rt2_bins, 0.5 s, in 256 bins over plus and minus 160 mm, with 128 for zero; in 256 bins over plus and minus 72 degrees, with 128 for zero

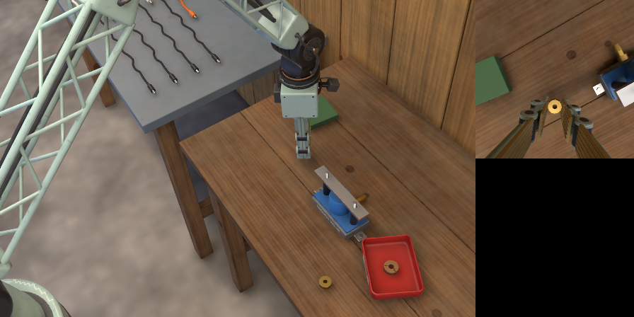R 817 136 61, 1 0 -100, -60 -80 -1, 26. Camera 313 -652 1140, 24 60 -76, 86 -50 -12

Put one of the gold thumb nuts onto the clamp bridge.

0 115 67 180 128 128 146 231
